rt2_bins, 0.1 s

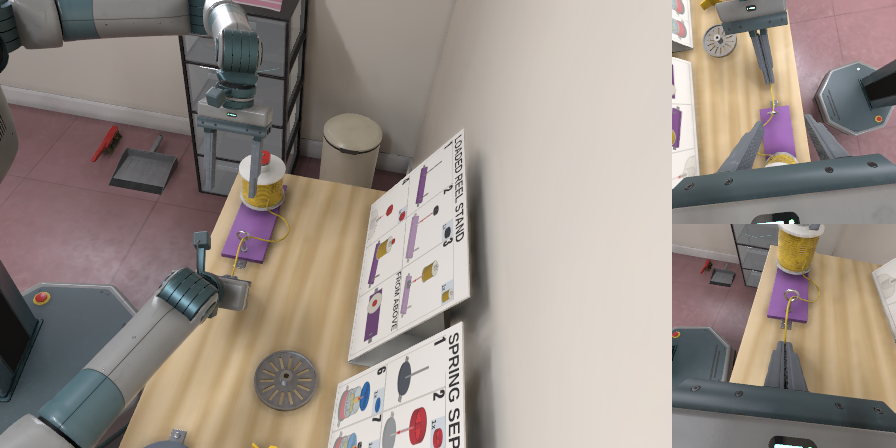R 555 -122 833, 12 66 -74, 98 -18 1, 2. L 550 18 957, -6 -34 -94, -98 18 -1, 73. Base. Camera 667 -726 1668, 9 68 -73, 99 -2 10

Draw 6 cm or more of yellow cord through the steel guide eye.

0 127 127 128 128 128 128 255 125 130 133 124 128 128 95 128 128 128
